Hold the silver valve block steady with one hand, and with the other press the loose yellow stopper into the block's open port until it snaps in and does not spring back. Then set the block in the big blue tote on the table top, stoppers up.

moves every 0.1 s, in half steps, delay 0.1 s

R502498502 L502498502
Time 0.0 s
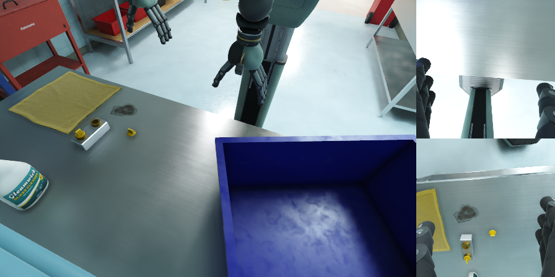C551 R451588436501600500593499463126t500425645i523574647m500574647r477574647e454492509 L528601376501600501407501538126t500576645i523426647m500426647r477426647e599508394

R502502502 L502502502
R504510501e501512494 L504512501e496516501
R504522501e501526494 L504524501e498528500
R504534501e501536496 L504534501e496538501
R502542502e499542494 L502542502e496544499
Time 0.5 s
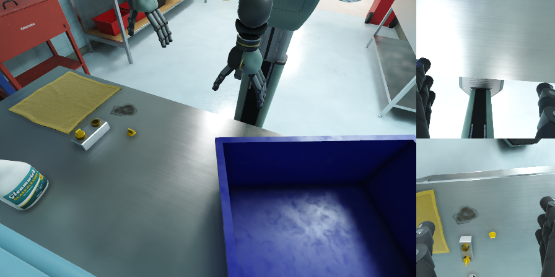C551 R452592436501600500593499463126t500425645i523574647m500574647r477574647e454495508 L529605376501600501407501538126t500576645i523426647m500426647r477426647e599511394

R502550502e496546493 L502550502e495550497
R502544502e499542494 L502544502e496546499
R504538501e501540496 L502538502e496542501
R505536503e501540496 L505538503e496542501
R505536503e499540494 L505538503e496542501
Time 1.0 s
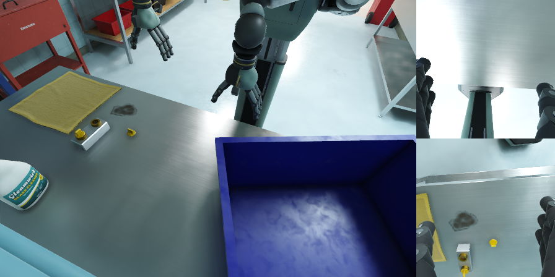C551 R451605436501600500593499463126t500425645i523574647m500574647r477574647e454507508 L528617376501600501407501538126t500576645i523426647m500426647r477426647e599523394

R502534502e499540494 L504536501e496540501
R502538502e501540494 L502538502e496542501
R502540502e501540494 L502538502e496544501
R502538502e501540494 L502538502e496544501
R502536502e501540494 L502538502e496542501
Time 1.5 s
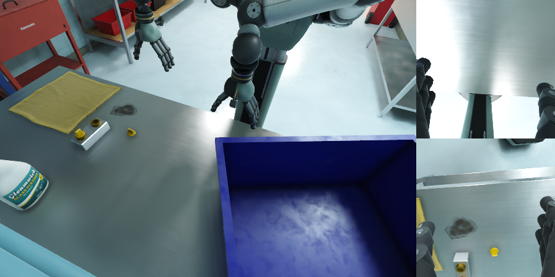C551 R451617436501600500593499463126t500425645i523574647m500574647r477574647e454520508 L528630376501600501407501538126t500576645i523426647m500426647r477426647e599536394

R504536501e501540494 L502538502e496542501
R504538501e501540494 L504538501e496542501
R502538502e501542494 L504538501e496544501
R502534502e501540496 L502536502e496542501
R502528502e504536497 L502530502e496538503
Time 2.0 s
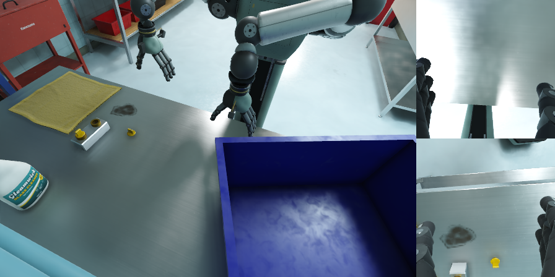C551 R451627436501600500593499463126t500425645i523574647m500574647r477574647e454531508 L529641376501600501407501538126t500576645i523426647m500426647r477426647e599548394

R502518502e504528497 L502518502e496528503
hold
R504500501
hold
hold
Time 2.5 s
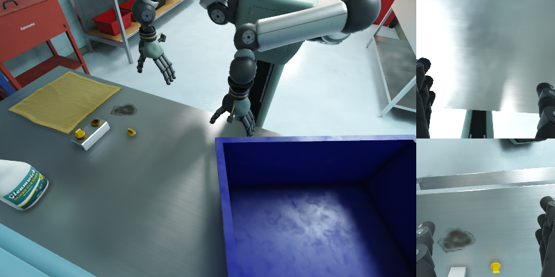C551 R452630436501600500593499463126t500425645i523574647m500574647r477574647e455534509 L528643376501600501407501538126t500576645i523426647m500426647r477426647e599551394

hold
R487500486496500503500t500501500i500499500m500499500r500499500 L493500504504490499500t500498500i500502500m500502500r500502500
R469500470493502504500t500505500i500495500m500495500r500495500 L483498506510480498500t500495500i500505500m500505500r500505500
R454502455489502504500t500508500i500492500m500492500r500492500 L473496508516472497500t500492500i500508500m500508500r500508500e455510518
R445506444487502507500t500510500i500490500m500490500r500490500 L467496509520466498500t500490500i500510500m500510500r500510500e449512521
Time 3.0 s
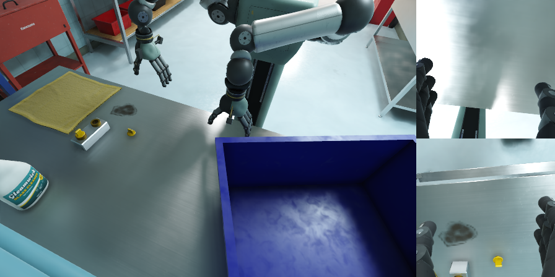C551 R447630431499600497592500462125t500428645i523570647m500570647r477570647e454535507 L526643377502600506404500528125t500572645i523430647m500430647r477430647e596552395

R438506437485502507500t500510500i500490500m500490500r500490500 L463494510520460498500t500490500i500510500m500510500r500510500e451520520
R437504433483502508500t500508500i500489500m500489500r500489500 L463494510522458499500t500491500i500511500m500511500r500511500e455524518
R434502430484502510500t500507499i500489499m500489499r500489499 L462492512523458503500t500493500i500511500m500511500r500511500
R432502430484502510500t500506499i500496499m500496499r500496499 L460492513524456505500t500494500i500504500m500504500r500504500
R432504430481502508500t500506500i500497500m500497500r500497500 L462494512524456505500t500494500i500504500m500504500r500504500
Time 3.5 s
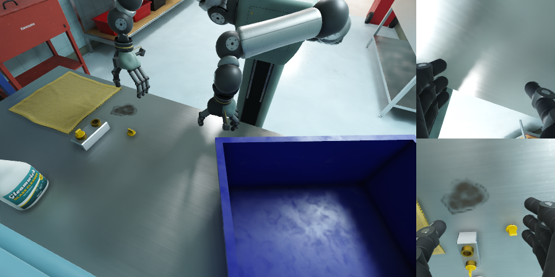C551 R428632413492598484592500460096t500440645i523554647m500554647r477554647e453538497 L514641380496597526401498490096t500559646i523446647m500446647r477446647e585556399

R432504430481502508500t500502500i500499500m500499500r500499500 L462496512522456508500t500497500i500499500m500499500r500499500e494528491
R433504432484502510500t500507501i500492500m500492500r500492500 L462496512520458510500t500494501i500506500m500506500r500506500
R437504435484502510500t500499499i500498500m500498500r500498500 L466494513519460512500t500502499i500501500m500501500r500501500
R447502442485502507500t500502499 L471494510517464511500t500499499i500502500m500502500r500502500
R455500450487502507500t500502499 L475494509514468509500t500497500i500502500m500502500r500502500
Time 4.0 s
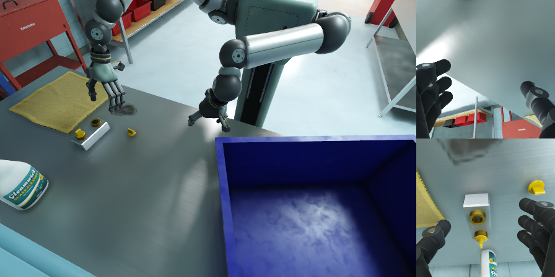C551 R408634392485594469591501458087t500445645i523550647m500550647r477550647e451546483 L502640383474588539414497449089t500556645i523449647m500449647r477449647e589567393

R464500463489502506500 L479496508510476508500t500480499i500510500m500510500r500510500
R474500475493500504500t500502500 L487496507508482509500t500499500i500500499m500500499r500500499
R487498486495500503500 L495496507t500502500i500497500m500497500r500497500
R499498496 Li500495500m500495500r500495500
L503498504500500500500t500503499
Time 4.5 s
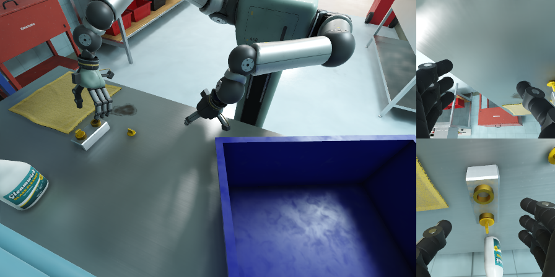C551 R401635386481591463590501457086t500447645i523551647m500551647r477551647e451549479 L498639384464584540422497437082t500551646i523451647m500451647r477451647e594572389

R503498504500500500500
hold
R504498501
hold
L505498503
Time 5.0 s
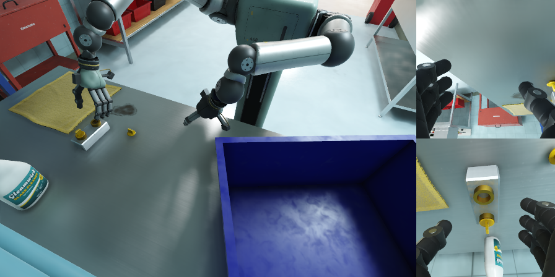C551 R401635386482591463590501457085t500447645i523551647m500551647r477551647e451550479 L498639384464584540422497437085t500552645i523450647m500450647r477450647e593572389

R507494503 L507498505
R507494503
hold
hold
R502500500i500499500m500499500r500499500
R496514493t500504500i500496500m500496500r500496500
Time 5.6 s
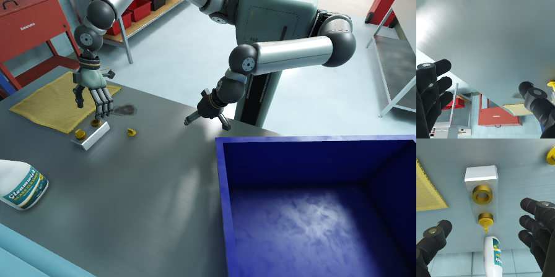C551 R402635386481591463590501457085t500447645i523551647m500551647r477551647e451549479 L498639385464584540422497437085t500552645i523450647m500450647r477450647e594572389

R490532484t500505500i500495500m500495500r500495500
R487550476i500495500m500495500r500495500
R484558475t500503500i500495500m500495500r500495500
R487558478t500502500i500495500m500495500r500495500
R493550485t500503500i500495500m500495500r500495500
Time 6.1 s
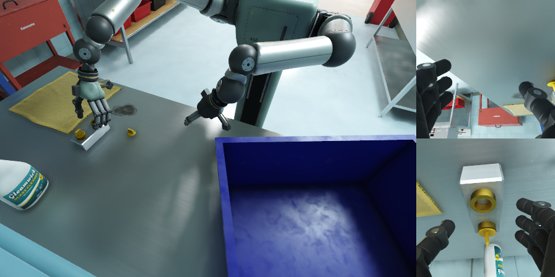C551 R398645381482591464590501457076t500452645i523545647m500545647r477545647e451557472 L498639384464584540422497437085t500552645i523450647m500450647r477450647e594572389

R498538492t500503500i500495500m500495500r500495500
R501526496t500504500i500495500m500495500r500495500
R502510498t500505500i500495500m500495500r500495500
R502502502500498500500t500505500i500495500m500495500r500495500
Rt500505500i500495500m500495500r500495500
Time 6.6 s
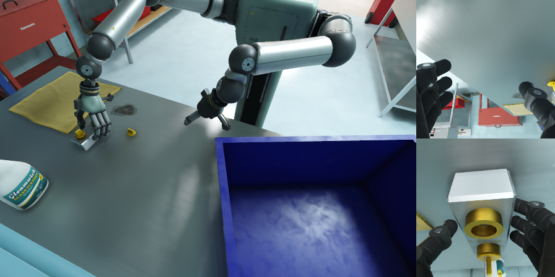C551 R397655378481591463590501457063t500456645i523537647m500537647r477537647e451563467 L498639385464584540422497437085t500552645i523450647m500450647r477450647e594572389

Rt500505500i500495500m500495500r500495500
R504496501t500505500i500495500m500495500r500495500
Rt500505500i500501500m500501500r500499500
Rt500505500i500501500m500501500r500501500
Rt500502500i500498500m500498500r500498500
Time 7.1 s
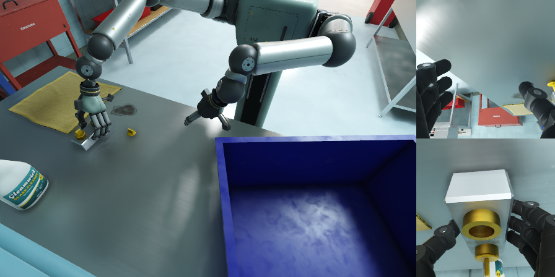C551 R397655378482591463591501458054t500462645i523533647m500533647r477533647e451563467 L498639384464584540422497437085t500552645i523450647m500450647r477450647e594572389

R502498502t500517496i500489498m500489498r500489498
R502496502t500532489i500480495m500481495r500480495
R502492502t500540484i500477494m500477494r500476494
R502490502r500477494
R502484502t500540483i500477494m500477494r500476493
R504476501
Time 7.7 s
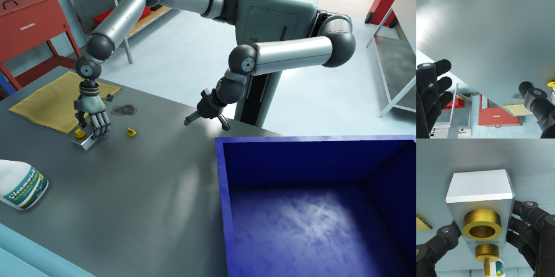C551 R397655378482591464591501458049t500465644i523531646m500531646r477531646e451563467 L498639384464584540422497437085t500552645i523450647m500450647r477450647e594572389

R504466501
R507456503
R507446505
R505444503
R505454503
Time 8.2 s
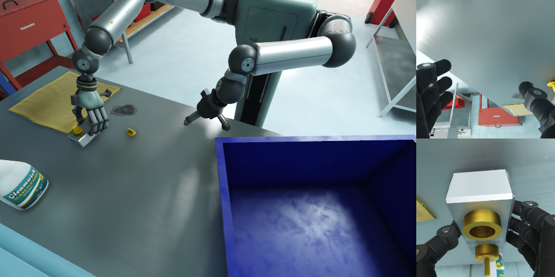C551 R397649378482591463591501458048t500465644i523531646m500531646r477531646e452560468 L498639384464584540422497437085t500552645i523450647m500450647r477450647e594572389

R503472504
hold
hold
hold
hold
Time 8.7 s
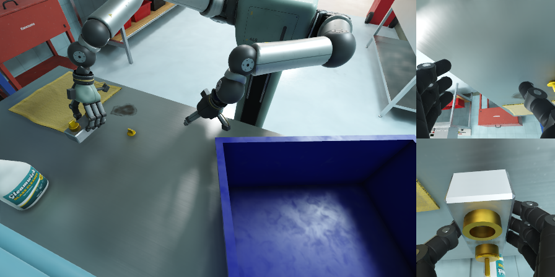C551 R397644378482591464591501458048t500465644i523531646m500531646r477531646e453558469 L498639384464584540422497437085t500552645i523450647m500450647r477450647e594572389

hold
R505488505
R505488505
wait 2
R523490522498490500500
R545490542498478502500
R564490562500468502500
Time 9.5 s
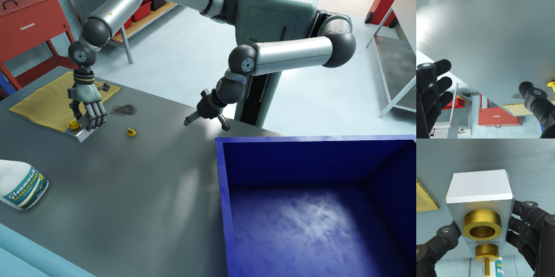C551 R398644379483591463592501461048t500465644i523531646m500531646r477531646e452556471 L498639384464584540422497437085t500552645i523450647m500450647r477450647e594572389

R578488571500460500500
R590492577500454500500
R597492572500450500500
R606494559500448500500
R611492544500448500500
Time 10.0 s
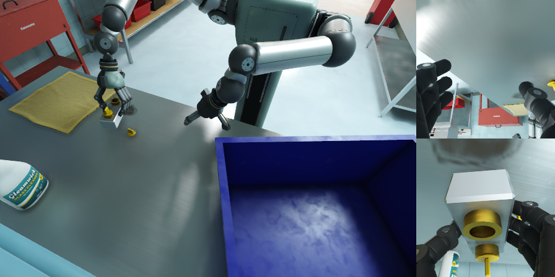C551 R422644399500591459600502503048t500465644i523531646m500531646r477531646e447547499 L498639385464584540422497437085t500552645i523450647m500450647r477450647e594572389

R618492528502448500500
R622494515502448500500
R619498502500450500500
R612506497500454498500
R591522497500464498500
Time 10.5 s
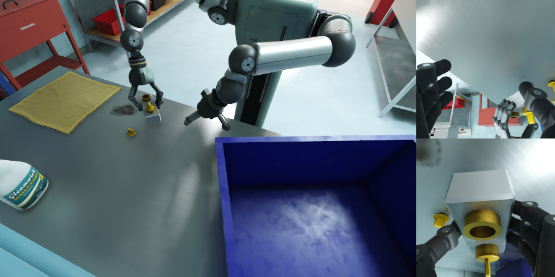C551 R451645404517591463589502545048t500465644i523531646m500531646r477531646e448544500 L498639384464584540422497437085t500552645i523450647m500450647r477450647e594572389

R567534500500474500500
R535534501500486500500
R511526502
R500510502
hold
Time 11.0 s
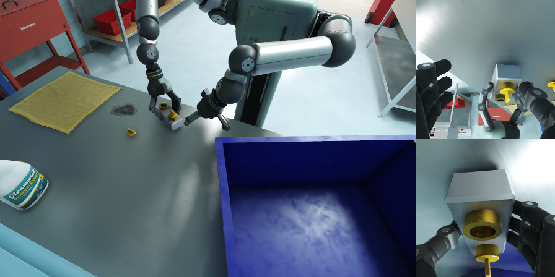C551 R466654403525591468578501563048t500465644i523531646m500531646r477531646e449546493 L498639384464584540422497437085t500552645i523450647m500450647r477450647e594572389

hold
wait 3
R502494502
R502496502
hold
hold
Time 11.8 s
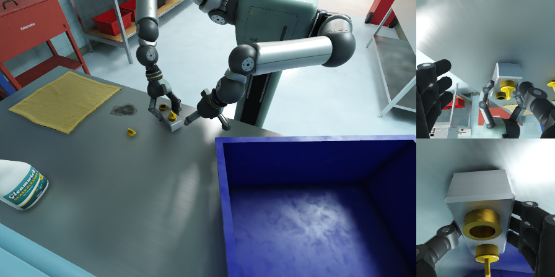C551 R465655403525591467578501562048t500465644i523531646m500531646r477531646e448546492 L498639385464584540422497437085t500552645i523450647m500450647r477450647e594572389

R504500501t500533488i500483496m500478494r500482496
Rt500529492i500496500m500486498r500495500
Rt500505503i500519505m500506504r500519505
Rt500479506i500549496m500529504r500549497
Rt500460501i500563484m500537500r500560486
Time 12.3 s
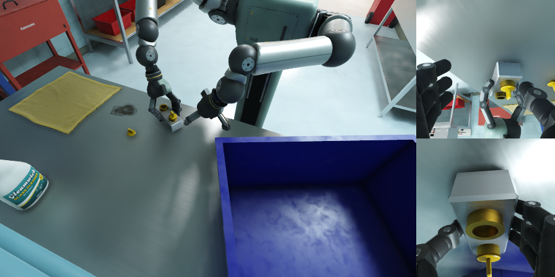C551 R465655402525591467578501562052t500467646i523542650m500537649r477541650e448546492 L498639385464584540422497437085t500552645i523450647m500450647r477450647e594572389

Rt500461498i500550480m500529497
Rt500474495m500518495r500523488
Rt500488497i500511491r500511492
Rt500494498i500505496m500505499r500508494
R503494504t500495499r500507494
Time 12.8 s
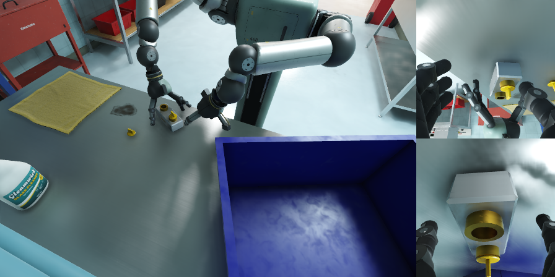C551 R466655403525591467578501562126t500427646i523601630m500572647r477597634e448546492 L498639385464584540422497437085t500552645i523450647m500450647r477450647e594572389

R503470504t500498499r500505497
R500440502500504500500t500501499m500498500
R495422497504518501500t500506500m500494500
R488420492509534504500t500508500m500491500
R481442488513546505500t500510500m500490500e514482489
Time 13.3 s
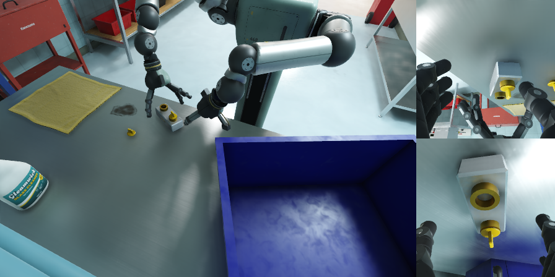C551 R464642402521592467584500555124t500428645i523603629m500570647r477602629e450542496 L498639385464584540422497437085t500552645i523450647m500450647r477450647e594572389

R477474486515554503500t500510500m500490500e505502474
R474492485516558501500t500509499m500490499e500512463
R474496485516558501500t500507499m500489499e505512454
R476498485516558501500t500506500m500489500e504516450
R476498485514558499500t500506500m500489500e505518448
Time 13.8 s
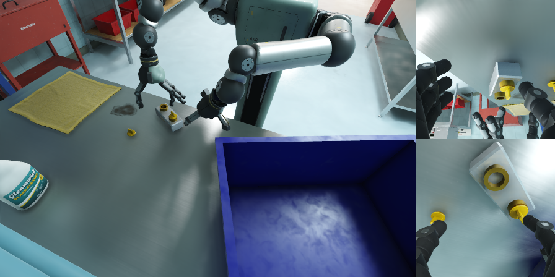C551 R457637398504597475600497506095t500441645i523603629m500553646r477602629e453541490 L498639385464584540422497437085t500552645i523450647m500450647r477450647e594572389

R474496485513558495500t500507500m500489500e511512447
R475496487515558493500t500508500m500489500e517508445 L502498502t500496500i500501500m500501500r500501500
R475498487514556491500t500509500m500495500 L493498506t500493500i500504500m500504500r500504500
R474498485512556491500t500509500m500495500 L481496508t500494500
R472498485510558490500t500509500m500495500 L472494512t500497500i500505500m500505500r500505500
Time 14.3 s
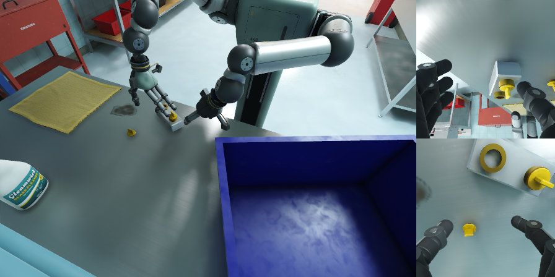C551 R449637394500599488588494452072t500450645i523603629m500540647r477602629e455544478 L497639385464584540422497437079t500548645i523452647m500452647r477452647e593572389

R473498487510558488500t500509499 L468494513i500504500m500504500r500504500
R473498487508556488500t500509499 L464494514t500499500
R474498485508556488500t500502500m500492499e501544457 L462494514
R475502487505556487500t500515498i500497502m500474493r500496504e494556460 L464494514t500487499i500508499m500508499r500508499
R473506489503558485500t500502500i500499500m500501500r500501500e493558465 L466496511t500499500i500501500m500501500r500501500
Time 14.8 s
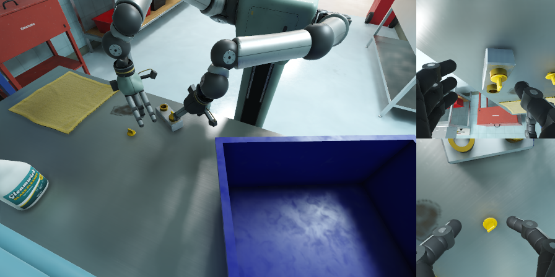C551 R440637390509600495544492410048t500461645i523602630m500527645r477602630e457553465 L485638388464584540422497437069t500544645i523457647m500457647r477457647e579571398

R473506489501558484500t500502500i500501499e497550468 L470496512i500499500m500499500r500499500
R475506489501558484500 L476494511
R475508489499556486500e500522488 L481494508e474502524
R478508490495556487500e493512504 L487496507e481500514
R478506492495552487500e486510513 L497498507e486506511
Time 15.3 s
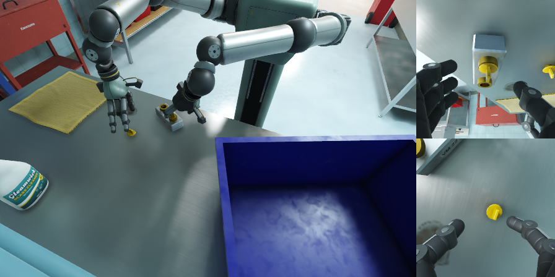C551 R433640386518598488494489401053t500464645i523603629m500534646r477602630e456561462 L478637390464584540422497437070t500545645i523457647m500457647r477457647e572571405

R480506494494546489500e485510515
R487506495494536491500e487506517
R491504498495526495500e490504512
R498498498498514498500
hold
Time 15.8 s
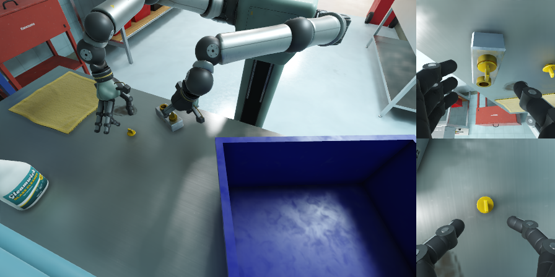C551 R428642384520595478460487409053t500464645i523603629m500535646r477602630e451562468 L477637390464584540422497437070t500545645i523457647m500457647r477457647e570571406

hold
R505498503
hold
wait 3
R505498503 L505498505
hold
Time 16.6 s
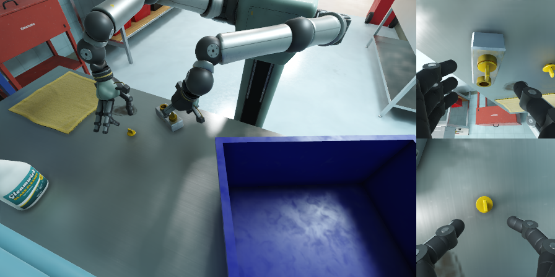C551 R428642384520595477459487410053t500464645i523603629m500535646r477602630e451562468 L477637390464584540422497437070t500545645i523457647m500457647r477457647e571571406

hold
hold
R508506498500498500500t500503500m500497500r500501499 L497514513e495510503
R513514495500496498500t500507500m500493500 L486530523e489518506
R515522493t500510500m500490500 L479542529500502500500e479526515
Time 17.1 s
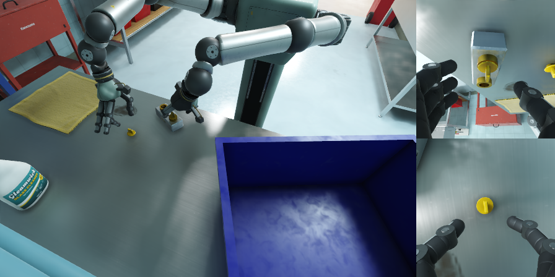C551 R429643384521595478460487409051t500465645i523603629m500534646r477601630e451562468 L476639392464584540422497437070t500545645i523457647m500457647r477457647e571571405

R515524493500496500500t500512500m500489500 L474548532t500498500i500502500m500502500r500502500e477528515
R513526495t500503500m500499500 L479550529t500495500i500505500m500505500r500505500
R511524496t500510497i500497503m500484495r500500499e503508493 L488548523
R508522498t500501500i500499500m500499500r500502498e505502493 L495536513t500495500i500505500m500505500r500505500
R506518501t500504501m500497501r500502498e503506493 L498526509t500495500i500505500m500505500r500505500
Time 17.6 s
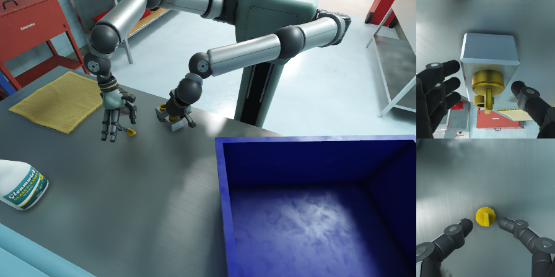C551 R432650382522595478462488408025t500476644i523602630m500519645r477600632e451565466 L470652398465584541422497438063t500541645i523461647m500461647r477461647e567578408

R506512501t500500501m500500501e503506493 L501512506t500495500i500505500m500505500r500505500
R504510499t500516494i500501500m500476490r500501499e503506493 Lt500495500i500505500m500505500r500505500
Rt500501500i500504496m500500501r500503497 Lt500495500i500505500m500505500r500505500
Rt500505499i500503497m500495499r500503498 Lt500500501i500505500m500505500r500505500
Rt500495503i500503497m500511505r500504496 Lt500493499i500503499m500503499r500503499
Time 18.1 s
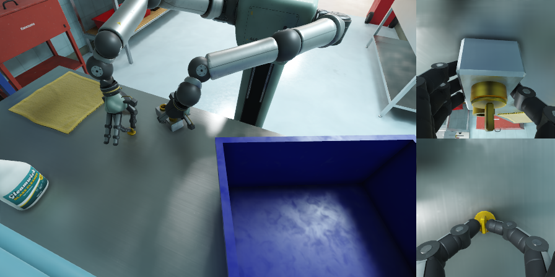C551 R432653381522595478462487408012t500483643i523601630m500512644r477599632e451565466 L469655399465584541422497438053t500537645i523467647m500467647r477467647e566581409

Lt500477494i500511498m500511498r500511498
Rr500502498 Lt500462485i500518495m500518495r500518495
Lt500459482i500522494m500522494r500522494
R502498502t500499500 L506496501i500524494m500523494r500523494
L506496499t500460483
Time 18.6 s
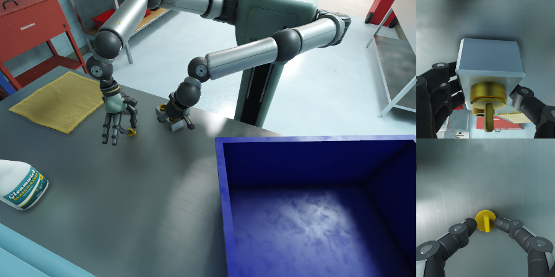C551 R432654381522595478462488409021t500480645i523602629m500518647r477603629e451565466 L469655399465584541422497438049t500534644i523467646m500468646r477468646e566581409

hold
Lm500523494
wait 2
R502498502t500504500m500496500
R502502502t500505500m500495500
R502504502t500505500m500495500
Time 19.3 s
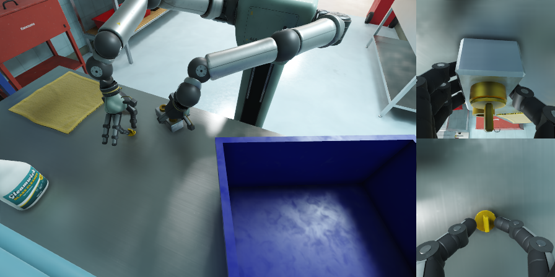C551 R432654381522595478462488408021t500480645i523602629m500518647r477603629e451565466 L469655399465584541422497438049t500534644i523468646m500468646r477468646e565581409

R502502502t500505500m500494500
R503502504t500505500m500495500e505500493
R503502504t500505500m500494500
Rt500505500m500494500
R504492501t500501500m500497499
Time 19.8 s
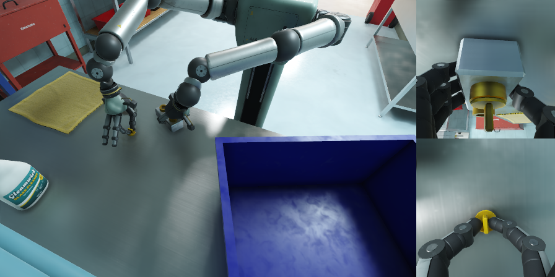C551 R431655381522595478462488408006t500486645i523602629m500511647r477603629e451565466 L469655399465584541422497438049t500534644i523468646m500468646r477468646e565581409

R505474503t500504498i500498502m500493496r500498502
R509456506t500507496i500495504m500489494r500494505
R523442520500504500500t500508496i500494505m500488494r500494505
R539438539502508500500t500508496i500494505r500494505
R559444557504512499500t500508497i500494505r500494505
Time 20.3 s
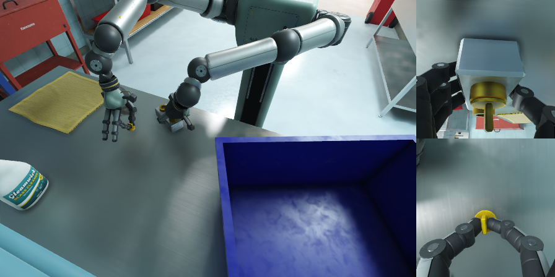C551 R433647383522595478461488409002t500488644i523599632m500508646r477598633e451560469 L469655398465584541422497438049t500534644i523468646m500468646r477468646e565581409

R574452570504516499500i500493505r500493505
R577460576504516497500i500493504r500493505
R575466574505516497500i500493504r500493504
R569476567505514497500i500493504r500493504
R560484555505512497500i500493504r500494504
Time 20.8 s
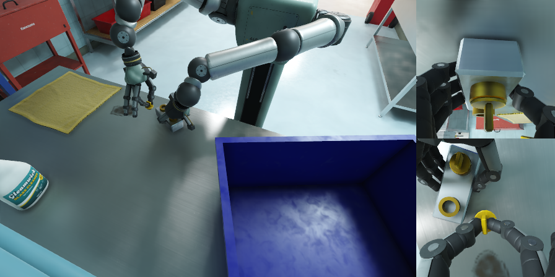C551 R451635401520596478448491415001t500489644i523589639m500508646r477589639e445553492 L469655399465584541422497438049t500534644i523468646m500468646r477468646e565581409

R540500537504508497500i500493504r500494503
R525512521502504500500i500494503
R512510510i500495503r500498501
Rr500497501
hold
